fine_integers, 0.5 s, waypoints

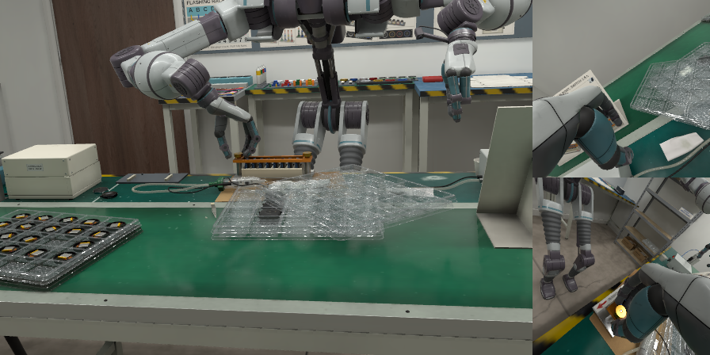R 535 -119 84, 1 1 -100, -55 84 0, 30, tips 21 33 153, 34 83 154, 9 83 155. L 580 480 209, 1 0 -100, -98 -17 -1, 30, tips 22 -23 153, 22 -92 155, 9 -54 92. Base. Camera 1962 519 441, -90 -35 -27, -34 94 -6
53543,-11913,8415,-8936,29939,139,3004,2128,3258,15327,3356,8286,15437,900,8317,15469,57990,47967,20862,-24007,20127,-83,2977,2172,-2331,15315,2169,-9250,15485,850,-5447,9238,0,0,0

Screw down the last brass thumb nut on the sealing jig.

53471,-11839,8454,-14685,27760,97,1887,2140,3793,15227,3360,8012,15446,899,7864,15481,57986,48016,20801,-24014,20139,-109,3008,2163,-2343,15316,2157,-9238,15485,844,-5398,9188,-3,1,-2
